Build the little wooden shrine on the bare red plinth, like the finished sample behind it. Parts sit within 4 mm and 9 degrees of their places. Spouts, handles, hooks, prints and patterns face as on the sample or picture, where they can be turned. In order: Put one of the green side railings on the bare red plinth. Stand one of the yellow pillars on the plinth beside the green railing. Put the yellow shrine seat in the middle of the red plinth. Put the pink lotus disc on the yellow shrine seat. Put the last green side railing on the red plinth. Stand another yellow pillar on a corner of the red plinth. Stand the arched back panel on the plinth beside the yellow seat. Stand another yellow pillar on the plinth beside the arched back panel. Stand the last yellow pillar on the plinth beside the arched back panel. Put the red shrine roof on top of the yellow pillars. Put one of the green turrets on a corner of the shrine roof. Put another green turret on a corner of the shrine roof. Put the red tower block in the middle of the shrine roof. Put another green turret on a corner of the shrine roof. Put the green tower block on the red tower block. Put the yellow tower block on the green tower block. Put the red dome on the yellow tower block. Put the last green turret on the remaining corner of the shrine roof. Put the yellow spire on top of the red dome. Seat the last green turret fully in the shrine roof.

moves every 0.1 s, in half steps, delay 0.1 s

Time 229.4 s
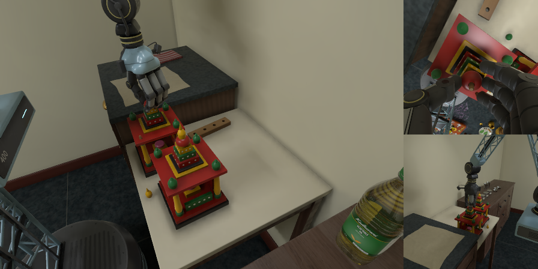C539 R449589408501600499582499443031t500474675i530523677m500528678r470522677e370436396

R500500500t500499500m500501500
Ri500501500r500501500
Rt500499500i500502500m500501500r500502500
Rt500499500m500501500
Rt500497500i500504500m500503500r500504500
R500498500t500492500i500508500m500506500r500508500
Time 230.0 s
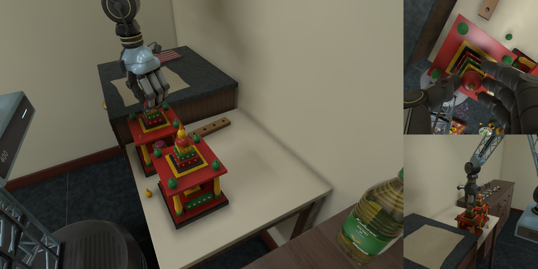C539 R450589408501600499582499443036t500472676i530525677m500530678r470525677e370436396

R500496500t500489500i500511501m500509500r500511501
R500486500i500510501r500510501
R500472498t500494500m500504500
R500464498m500501500
R500466500m500499500r500502500
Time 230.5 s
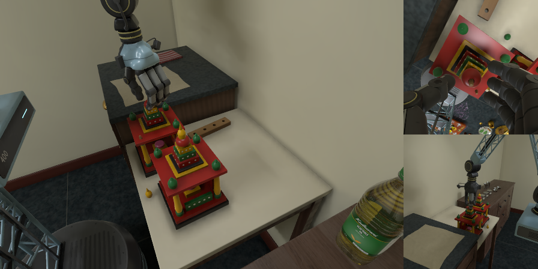C539 R449584408501600499582499443055t500461676i530536678m500539678r470536678e368434392

R500474500i500501500
R500484500
R500492500
hold
hold
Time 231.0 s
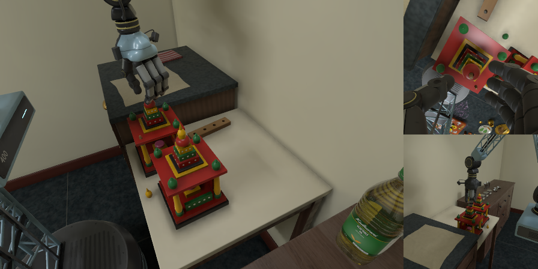C539 R449580408501600499582499443054t500461676i530537678m500538678r470537678e366432390

hold
Rt500497501i500505501m500502500r500505501
Rt500485505i500520502m500515504r500520502
Rt500465505i500554498m500533504r500554498
Rt500453500i500571485m500540501r500571485
Rt500460495i500562477m500537496r500562477
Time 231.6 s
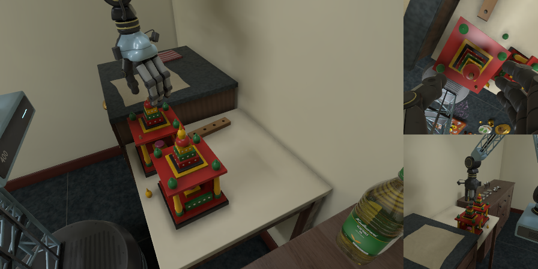C539 R449580408501600499582499443114t500431682i530588678m500568683r470588678e366432390

Rt500477494i500529485r500529485
Rt500490496i500513491r500514490
Ri500508494r500508494
hold
R500496500t500502500m500497500
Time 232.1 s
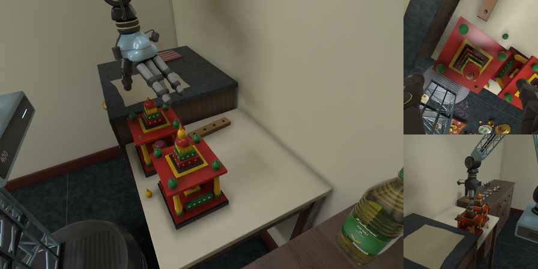C539 R449580408501600499582499443153t500408676i530624657m500590678r470625657e366432390

R502490500t500506500m500494500
R506486498500502502500t500509500m500491500
R514486496498502502500t500510499m500490499
R522490496t500510499m500490499
R532494495498502500500t500508500m500490500
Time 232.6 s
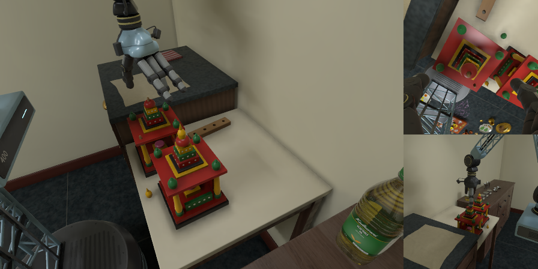C539 R451578408500600498582499443136t500419676i530625657m500578678r470624658e366432389

R540496493496502502500t500507500m500490500e519516530
R546496493496504502500t500506500m500489500e525522536
R550498495496504502500t500507500m500489500
R552498491496504502500t500508500m500489500
R554500491494504502500t500508500m500489500
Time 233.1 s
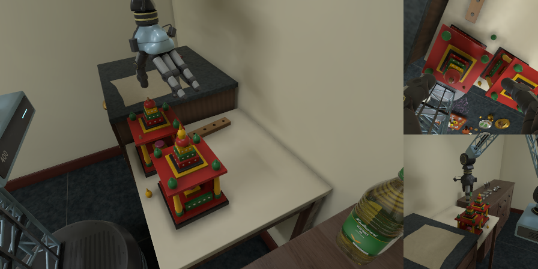C539 R464577406498600495580498440107t500430676i530625657m500560678r470624658e374438398

R554500493494506502500t500508500m500489500
R552504493494506504500t500509500m500489500
R550508491494506504500t500509500m500489500
R546514493496504502500t500509500m500488500
R540518495496504502500t500509500m500488500
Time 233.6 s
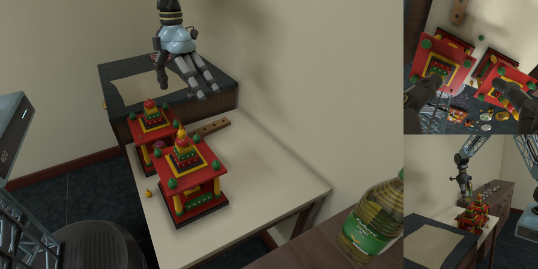C539 R478578404494599490577498436078t500442676i530625657m500543678r470624658e385446407

R534522495496504502500t500509500m500488500
R532526497496504502500t500509500m500488500
R526530496496504502500t500510500m500495500
R522534496496504502500t500511500m500495500
R520538496t500512500m500498500
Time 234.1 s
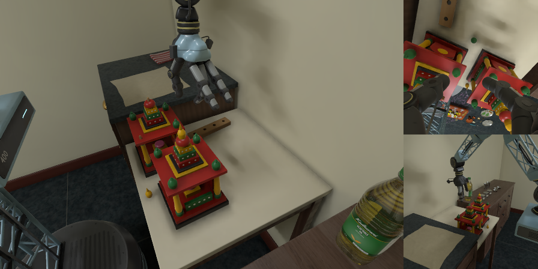C539 R485585403491599486575497434053t500454676i530625657m500530678r470624658e393453412

R516542498496502500500t500512500
R512544498496504502500t500508500m500499500r500501499e526536526
R510548500t500502499i500498501m500494499r500499500e526536526
R508552498498502500500t500502500i500499500m500499500r500501499e526532520
R504552498t500505500i500501499m500501500e524528514
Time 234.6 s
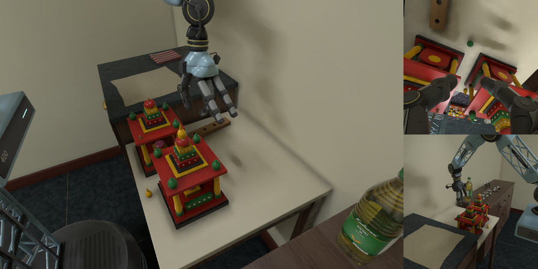C539 R489598402489598483573496432037t500465676i530623658m500525678r470621661e402463419

R504552500500500500500t500504499i500501500m500498499r500503497e522528512
R504552498t500501500i500501499m500502500r500503497
R502552498t500501500m500501500
R500552500t500502500i500501499r500505496
R500552500t500502500i500505496
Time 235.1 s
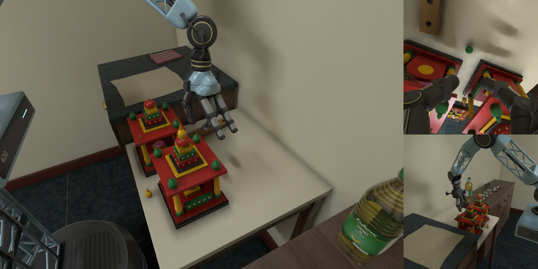C539 R490612402489598483573496432035t500469676i530621661m500527678r470621660e408471422

R502554500i500505496
R500552500i500502498r500501499
R500548500
R500544500i500501499
R500540498
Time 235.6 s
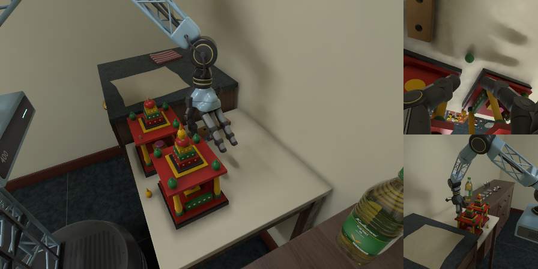C539 R490626402489598483573496432034t500470676i530622659m500527678r470625657e414478424

R500534500
R500530500
R500526500
R500518500
R500512500
